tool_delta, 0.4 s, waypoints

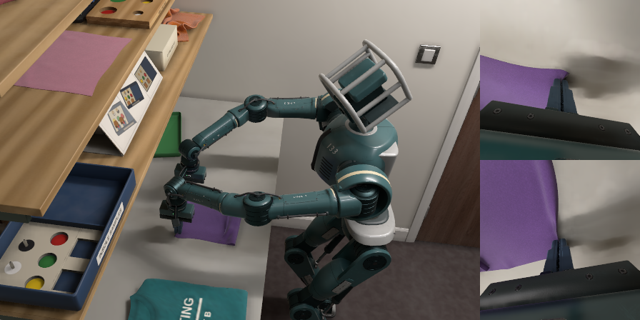R -149 1293 1317, -1 100 -1, -99 -1 16, 2. L -180 1293 1127, -1 100 1, -99 -2 16, 2. Base. Camera 2166, 2 65 76, 100 -3 0

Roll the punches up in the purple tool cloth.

R500496486500499500501 L501496486500501500502 B500500500
